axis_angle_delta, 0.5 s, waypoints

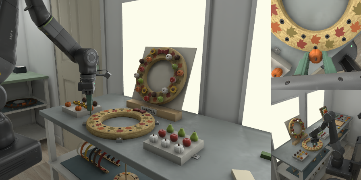R 405 -160 91, 0 0 -100, -81 -59 0, 29. Base. Camera -280 -783 384, 85 48 -23, 49 -87 0

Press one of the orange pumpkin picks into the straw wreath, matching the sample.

position: 0.1 0.1 -2.2; gripper: 1.9
base: 0.0 0.0 0.0
